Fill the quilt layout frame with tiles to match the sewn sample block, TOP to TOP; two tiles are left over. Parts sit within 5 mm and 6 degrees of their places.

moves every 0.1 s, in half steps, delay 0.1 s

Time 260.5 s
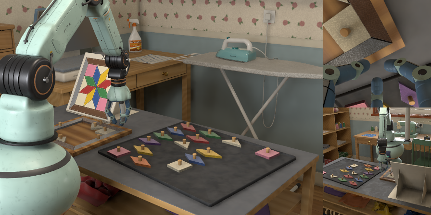C518 R462639655499600500600501492025t500479646i518510646m483510646e440509602

R584496460499444498500
R584498460499444498500
R584500460499444498500
R584502460500442497500
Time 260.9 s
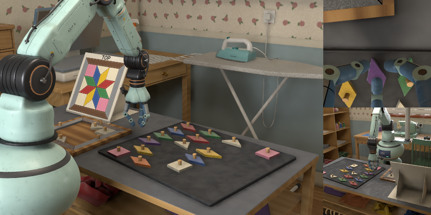C518 R478638647499600500596501529025t500479646i518510646m483510646e447509599

R584506460502442499500
R584508460500442500500
R584508460499444498500
R584510460500444497500
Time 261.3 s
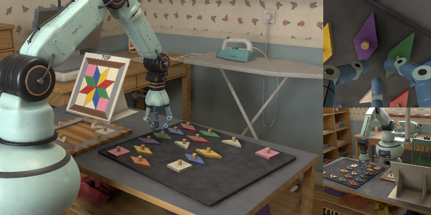C518 R499639637499600500571500571025t500479646i518510646m483510646e459513592

R583512461500444497500
R573512465499450498500
R561508471499458498500
R544506479500470497500
